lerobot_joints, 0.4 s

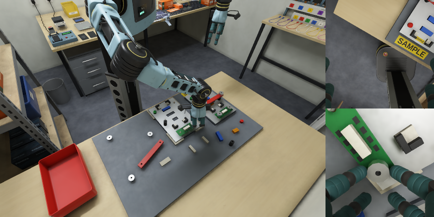R joints 72 40 -110 82 77 -53 -68, 492 -221 64, 7 4 -100, -44 90 0, 25, tips 19 -22 130, 19 19 130, -19 18 130, -19 -18 130. L joints 96 52 -97 113 -87 87 -29, 436 183 315, 0 0 -100, 0 -100 0, 112, tips 19 66 131, 19 -66 131, -19 -66 131, -19 66 131. Torso joints 866. Base. Camera 550 -733 716, -29 60 -75, 91 42 -1
{"right_j1.pos": 71.8, "right_j2.pos": 40.5, "right_j3.pos": -109.9, "right_j4.pos": 81.7, "right_j5.pos": 76.9, "right_j6.pos": -52.8, "right_j7.pos": -67.7, "right_grip.pos": 22, "right_thumb_x.pos": 18.5, "right_thumb_y.pos": -21.8, "right_thumb_z.pos": 130.4, "right_index_x.pos": 18.6, "right_index_y.pos": 19.0, "right_index_z.pos": 130.4, "right_middle_x.pos": -18.6, "right_middle_y.pos": 17.8, "right_middle_z.pos": 130.1, "right_ring_x.pos": -18.6, "right_ring_y.pos": -18.3, "right_ring_z.pos": 130.0, "left_j1.pos": 96.1, "left_j2.pos": 52.0, "left_j3.pos": -96.6, "left_j4.pos": 113.2, "left_j5.pos": -87.3, "left_j6.pos": 86.8, "left_j7.pos": -29.0, "left_grip.pos": 100, "left_thumb_x.pos": 18.6, "left_thumb_y.pos": 66.1, "left_thumb_z.pos": 131.0, "left_index_x.pos": 18.6, "left_index_y.pos": -66.2, "left_index_z.pos": 131.0, "left_middle_x.pos": -18.6, "left_middle_y.pos": -66.2, "left_middle_z.pos": 131.0, "left_ring_x.pos": -18.6, "left_ring_y.pos": 66.2, "left_ring_z.pos": 131.0, "t1.pos": 866.4, "forward.pos": 0.0, "left.pos": 0.0, "turn_left.pos": 0.0}

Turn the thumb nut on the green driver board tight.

{"right_j1.pos": 72.9, "right_j2.pos": 39.9, "right_j3.pos": -111.8, "right_j4.pos": 81.3, "right_j5.pos": 82.2, "right_j6.pos": -51.7, "right_j7.pos": -113.2, "right_grip.pos": 18, "right_thumb_x.pos": 18.5, "right_thumb_y.pos": -18.5, "right_thumb_z.pos": 131.3, "right_index_x.pos": 18.6, "right_index_y.pos": 16.9, "right_index_z.pos": 131.3, "right_middle_x.pos": -18.6, "right_middle_y.pos": 17.2, "right_middle_z.pos": 131.1, "right_ring_x.pos": -18.6, "right_ring_y.pos": -17.6, "right_ring_z.pos": 131.4, "left_j1.pos": 96.1, "left_j2.pos": 52.0, "left_j3.pos": -96.6, "left_j4.pos": 113.2, "left_j5.pos": -87.3, "left_j6.pos": 86.8, "left_j7.pos": -29.0, "left_grip.pos": 100, "left_thumb_x.pos": 18.6, "left_thumb_y.pos": 66.1, "left_thumb_z.pos": 131.0, "left_index_x.pos": 18.6, "left_index_y.pos": -66.2, "left_index_z.pos": 131.0, "left_middle_x.pos": -18.6, "left_middle_y.pos": -66.2, "left_middle_z.pos": 131.0, "left_ring_x.pos": -18.6, "left_ring_y.pos": 66.2, "left_ring_z.pos": 131.0, "t1.pos": 866.8, "forward.pos": 0.0, "left.pos": 0.0, "turn_left.pos": 0.0}
